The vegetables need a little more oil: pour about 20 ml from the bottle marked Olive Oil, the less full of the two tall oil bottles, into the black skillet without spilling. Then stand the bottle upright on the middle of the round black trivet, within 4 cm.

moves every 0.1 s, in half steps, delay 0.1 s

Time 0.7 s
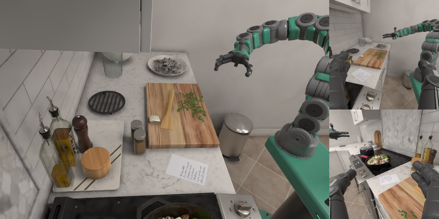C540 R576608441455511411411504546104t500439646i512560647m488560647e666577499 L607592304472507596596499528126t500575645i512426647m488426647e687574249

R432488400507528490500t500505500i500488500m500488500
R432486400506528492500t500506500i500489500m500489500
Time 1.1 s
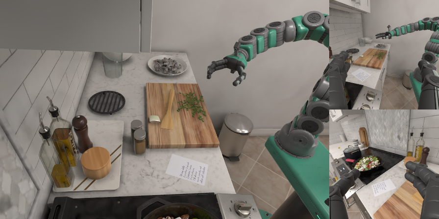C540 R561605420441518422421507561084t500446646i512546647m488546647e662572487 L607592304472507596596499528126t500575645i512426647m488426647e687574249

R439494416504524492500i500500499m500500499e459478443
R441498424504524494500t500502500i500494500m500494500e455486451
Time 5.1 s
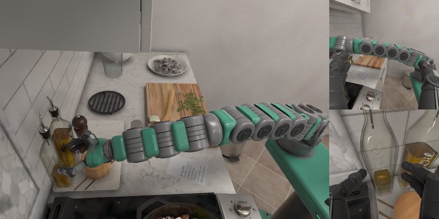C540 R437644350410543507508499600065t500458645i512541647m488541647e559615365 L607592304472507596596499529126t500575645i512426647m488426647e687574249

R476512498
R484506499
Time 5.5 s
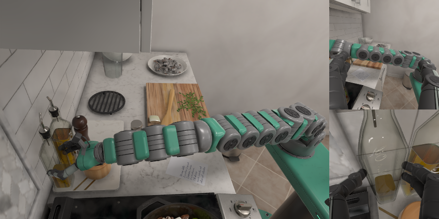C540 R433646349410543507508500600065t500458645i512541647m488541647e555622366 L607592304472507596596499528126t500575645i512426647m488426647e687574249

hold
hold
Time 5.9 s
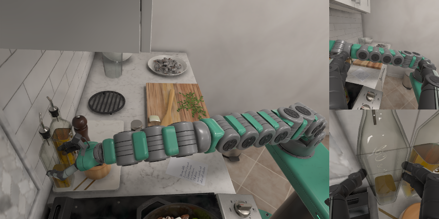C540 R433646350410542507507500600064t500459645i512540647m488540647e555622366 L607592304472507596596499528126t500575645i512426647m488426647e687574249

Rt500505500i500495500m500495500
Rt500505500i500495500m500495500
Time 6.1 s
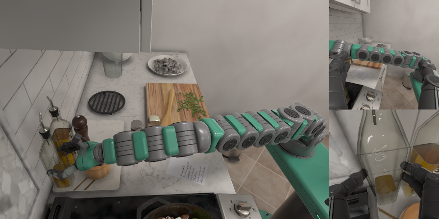C540 R433646349410542507507500600058t500462646i512537647m488537647e555622366 L607592304472507596596499528126t500575645i512426647m488426647e687574249

Rt500501500i500495500m500499500
Rt500499500i500495500
Rt500508499i500495499m500494499
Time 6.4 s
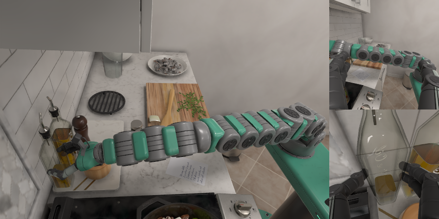C540 R433646350410542507507500600056t500462646i512535647m488537647e555622366 L607592304472507596596499528126t500575645i512426647m488426647e687574249

Rt500521495i500487497m500485497
Rt500531491i500479495m500477495
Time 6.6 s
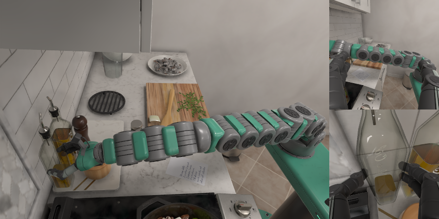C540 R433646350410542507507500600055t500463646i512534647m488536647e555622366 L607592304472507596596499528126t500575645i512426647m488426647e687574249

Rt500530490i500478494
Rt500531490i500476494m500476494
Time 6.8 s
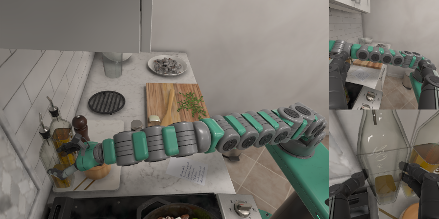C540 R433646349410542507507500600053t500465645i512534646m488535646e555622366 L607592304472507596596499528126t500575645i512426647m488426647e687574249

hold
hold
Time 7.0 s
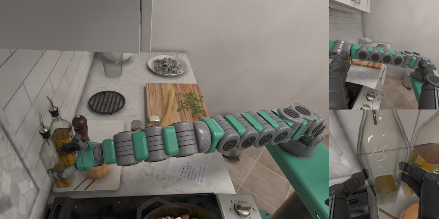C540 R433646349410542507507500600052t500465645i512534646m488535646e555622366 L607592304472507596596499528126t500575645i512426647m488426647e687574249

hold
hold
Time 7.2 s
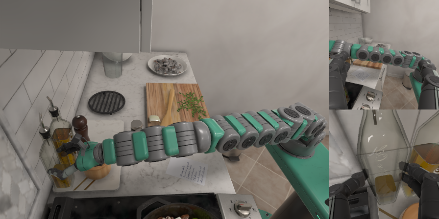C540 R433646349410542507507500600052t500465645i512534646m488535646e555622366 L607592304472507596596499528126t500575645i512426647m488426647e687574249

hold
hold
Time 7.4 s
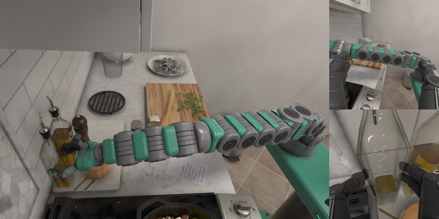C540 R433646349410542507507500600052t500465645i512534646m488535646e555622366 L607592304472507596596499528126t500575645i512426647m488426647e687574249

hold
R504488496
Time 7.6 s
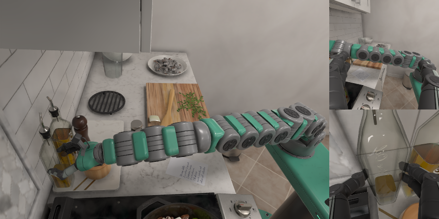C540 R433646349410542507507500600052t500465645i512534646m488535646e555622366 L607592304472507596596499528126t500575645i512426647m488426647e687574249

R510472493
R519448485
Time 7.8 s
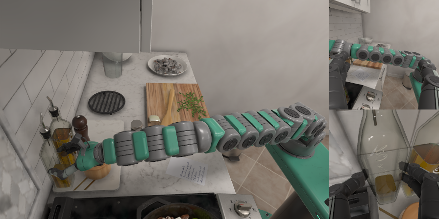C540 R433645349410542507507500600052t500465645i512534646m488535646e555621366 L607592304472507596596499528126t500575645i512426647m488426647e687574249

R527432480
R538418474
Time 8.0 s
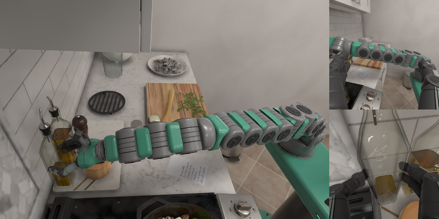C540 R435639347410542507507500600052t500465645i512534646m488535646e557618365 L607592304472507596596499528126t500575645i512426647m488426647e687574249

R548412473504498500500
R554424475508496499500
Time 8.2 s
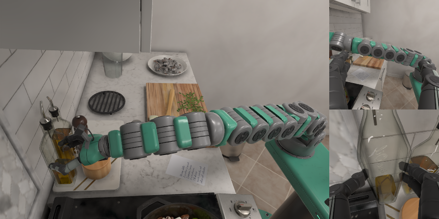C540 R440630344410542507507499600052t500465645i512534646m488535646e560611364 L607592304472507596596499528126t500575645i512426647m488426647e687574249

R557446480510494499500
R561458482514494499500
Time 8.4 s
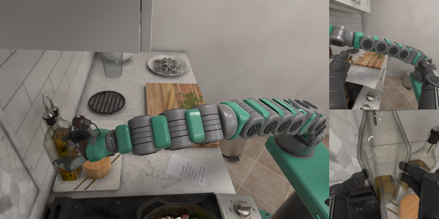C540 R447622341410542506504495600052t500465645i512534646m488535646e568598363 L607592304472507596596499528126t500575645i512426647m488426647e687574249

R573468487520492499500e568428496
R581476493526490498500e574430503
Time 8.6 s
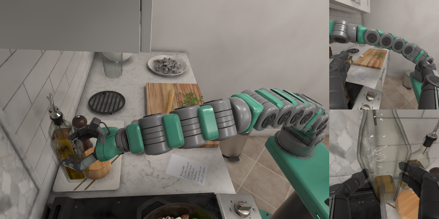C540 R452619340409542507503490599052t500465645i512534646m488535646e571593363 L607592304472507596596499528126t500575645i512426647m488426647e687574249

R593486494532486498500e577432515
R594496502538484498500e572438527 L500500500
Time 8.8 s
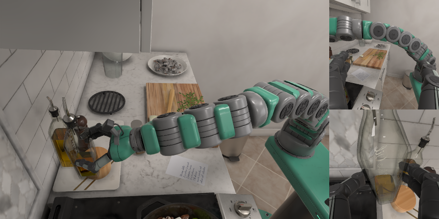C540 R462617340409541507498479598052t500465645i512534646m488535646e579586364 L607592304472507596596499528126t500575645i512426647m488426647e687574249

R592506506542484497500
R587508514544484499500
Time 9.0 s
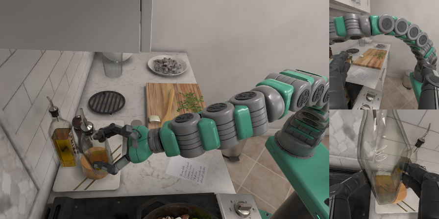C540 R472617340409541507492466594052t500465645i512534646m488535646e587579367 L607592304472507596596499528126t500575645i512426647m488426647e687574249

R583510517544484499500
R579514521544486499500
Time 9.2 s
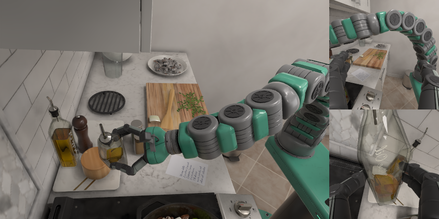C540 R481619341408539507486451586052t500465645i512534646m488535646e594574369 L607592304472507596596499528126t500575645i512426647m488426647e687574249

R577512521544486501500
R577518523546486501500
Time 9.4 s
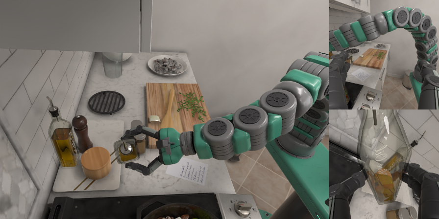C540 R490621343408538508481438576052t500465645i512533646m488535646e601570370 L607592304472507596596499528126t500575645i512426647m488426647e687574249

R577518523546486501500
R577518523546488501500
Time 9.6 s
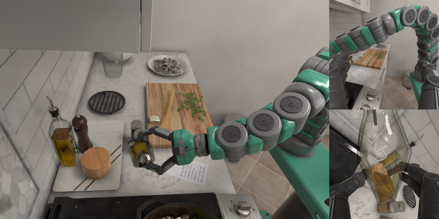C540 R499622345407535509478426563052t500465645i512533646m488535646e608568370 L607592304472507596596499528126t500575645i512426647m488426647e687574249

R571512523544490501500e569496482
R563514518538490502500e563502480
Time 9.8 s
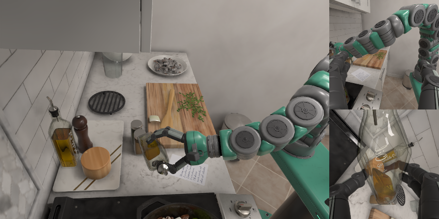C540 R507624347406533510476416549052t500465645i512533646m488535646e616567369 L607592304472507596596499528126t500575645i512426647m488426647e687574249

R549512515532492502500e549506485
R535504510524496502500
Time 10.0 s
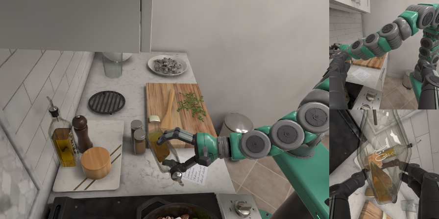C540 R514626349405531510475410537052t500465645i512533646m488535646e624568367 L607592304472507596596499528126t500575645i512426647m488426647e687574249

R520502507514500501500
R508502504506500500500
